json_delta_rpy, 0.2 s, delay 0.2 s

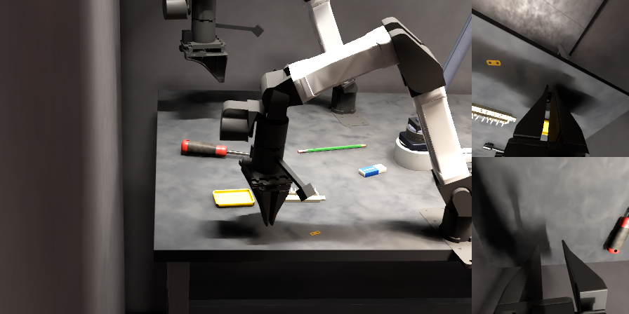R 397 -292 977, 0 5 -100, 1 100 5, 37. L 432 247 903, 4 -6 -100, 99 11 4, 8. Camera 854 1432 1687, -25 -85 -46, -96 26 5

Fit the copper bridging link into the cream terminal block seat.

{"right": {"position": {"x": -0.1, "y": 5.7, "z": 2.9}, "rotation": {"roll": 3.5, "pitch": -4.2, "yaw": -2.8}, "grip": 0.26}, "left": {"position": {"x": -3.9, "y": -10.6, "z": 11.0}, "rotation": {"roll": -4.6, "pitch": -2.5, "yaw": 5.3}, "grip": 0.05}}
